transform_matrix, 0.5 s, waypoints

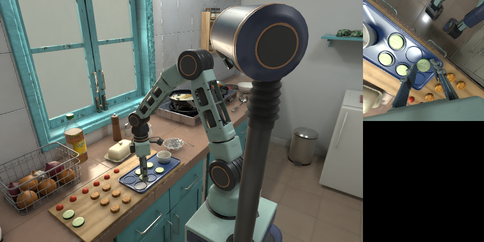R 442 -6 72, 0 0 -100, -80 60 0, 43. Base. Camera -209 618 750, 52 -74 -42, -82 -58 0
matrix: -0.598 -0.801 -0.004 0.442 -0.801 0.598 0.001 -0.006 0.002 0.004 -1.000 0.072; gripper: 0.043
base: 0.000 0.000 0.000

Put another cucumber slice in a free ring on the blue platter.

matrix: -0.598 -0.801 -0.003 0.441 -0.801 0.598 -0.002 -0.022 0.004 0.001 -1.000 0.068
